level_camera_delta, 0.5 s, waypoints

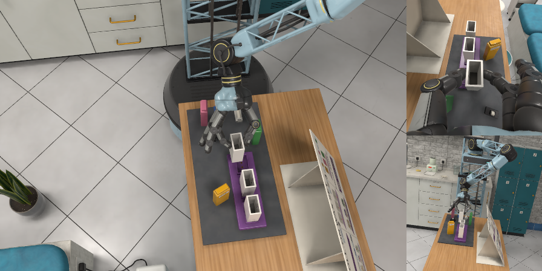R 96 1070 518, 11 67 -73, -99 0 -14, 29, tips 0 -27 175, 30 96 176, 0 25 178, -30 108 170. Camera 1229, -1 89 45, 100 1 0

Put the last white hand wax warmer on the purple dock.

R522517478500502500485t500519493i500499501m500471488r500500500
